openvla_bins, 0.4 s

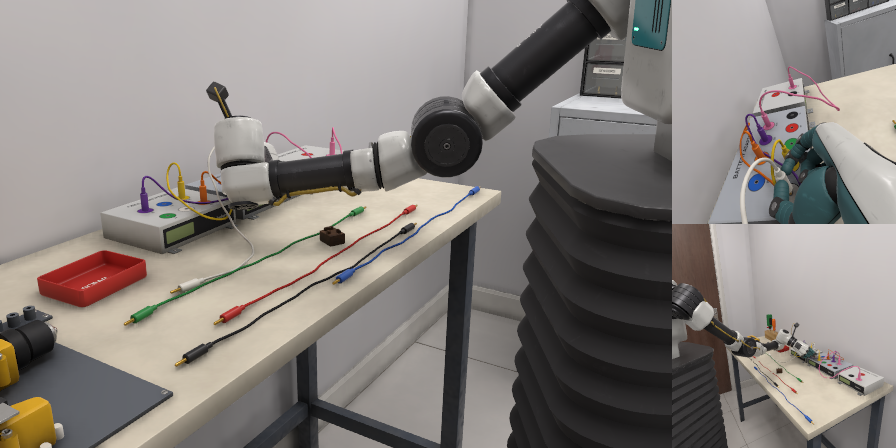R -179 -88 1216, -54 36 76, 74 -23 63, 1, tips 18 35 107, 19 57 108, 7 45 63, -11 43 56, -22 42 51. Base. Camera 390, -1 -94 -33

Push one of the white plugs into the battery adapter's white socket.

129 133 130 128 128 128 1 128 128 128 128 128 128 128 128 128 128 128 128 128 128 128 128 128 128
